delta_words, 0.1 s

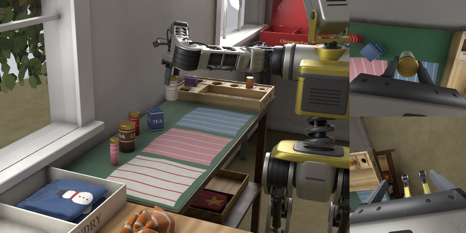R 636 407 1997, 0 100 0, 95 0 -30, 110. L -10 519 1848, -14 99 9, 55 0 84, 47. Base. Camera 678, 0 34 94, 100 -1 0

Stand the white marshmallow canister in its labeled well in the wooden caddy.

R right 0 L right 26 up 5 away 45 cw 3 close 5 B500500500
